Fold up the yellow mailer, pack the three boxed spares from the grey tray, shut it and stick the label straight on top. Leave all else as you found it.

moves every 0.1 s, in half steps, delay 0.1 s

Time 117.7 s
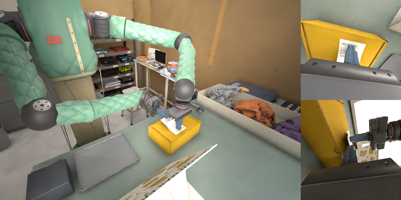C531 R521614395562517424511401487000e402576352 L534619380499600500423500436000e555537501

R502500500
R504502500
R502502500
R495502512
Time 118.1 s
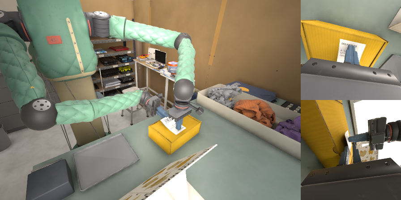C531 R521613395562517424511401487012e402576352 L534619380500600500423500436000e555538501

R482500522502500502507
R460494536507498507500e481504484
R442486541515500511507e472504477 L502510500e501494494
R428480533519500514500e461506470 L497494506e502486498
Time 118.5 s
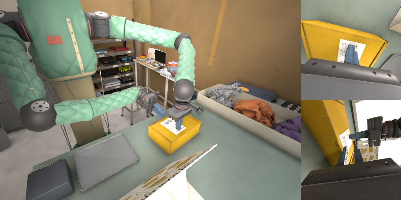C531 R515612401562522425514402483026e401577352 L534619380500600500423500436000e555538501

R424476517519500516507e451504463 L493480513
R420474496519500516500e440502454 L481478528
R419474484517500516507e434498451 L470492539
R420474478517502516500e430496451 L475514530
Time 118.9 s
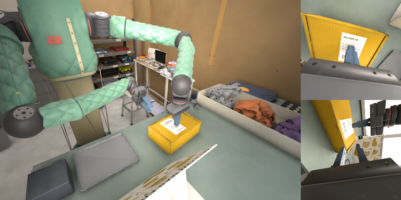C531 R498606404559539429525408470040e392578345 L530615385501600500423500436000e556535504

R428474477517502514500e432496455 L491530513
R457486484511500509500 L502532502
R489500493 L504524498
L504514498
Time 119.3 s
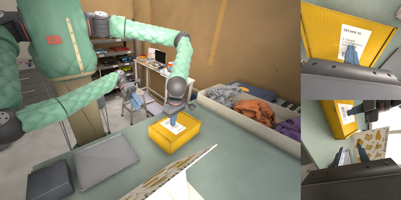C531 R485601400556550434532413461040e381577338 L528619388501600500423500436000e555536507

R504504500 L502508500
L497492506
L491476513
L479476528
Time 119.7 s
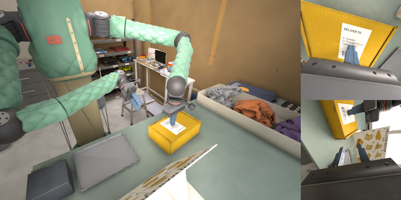C531 R485601400555550433532413461040e381577338 L527618389501600500423500436000e555536508

L468492539
L479514530
L493530511
L502534500
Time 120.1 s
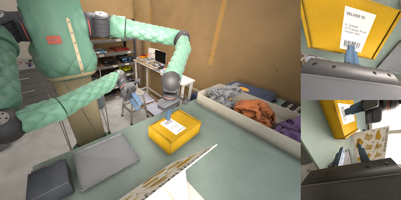C531 R485601400555550433532413462040e381577338 L522617395501600500423500436000e556535513

L502526498
L502516498
R502504500
hold
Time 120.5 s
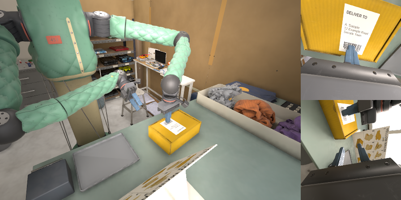C531 R485601400555550433532413461040e381577338 L522620395501600500423500436000e555536513

hold
L502478500502500502510
L508444503502500502519e506470505
L529428509e506460519
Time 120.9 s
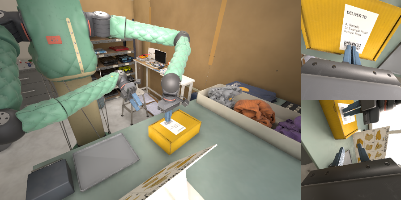C531 R485601400555550433532413461040e381577338 L522616395500600500423500436015e555536513

L550430521500500500511e503462530
L564436526
L570440527500500500510
L564452522
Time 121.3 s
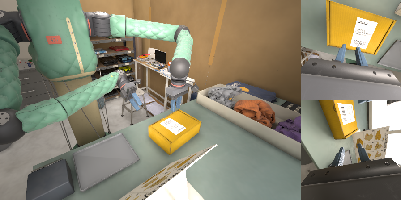C531 R485601400555550433532413462040e381577338 L533600399500600500423500436040e556528521

L559458518
L541472512
L527484509
hold
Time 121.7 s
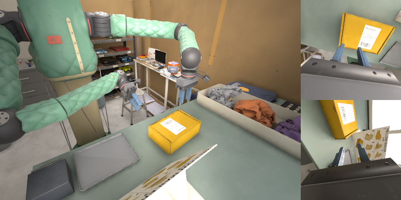C531 R485601400555550433532413461040e381577337 L543592403500600500423500436040e556524527

hold
hold
hold
hold
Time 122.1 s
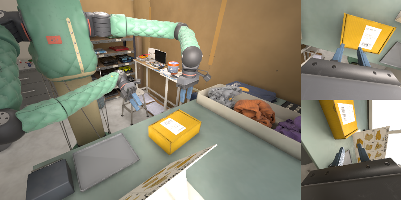C531 R485601400555550433532413461040e381577337 L544591404500600500423500436040e556524528

hold
hold
hold
hold
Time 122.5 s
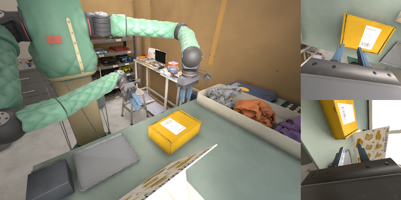C531 R485601400555550433532413461040e381577338 L544591404500600500423500436040e556524528

hold
L504504500
done
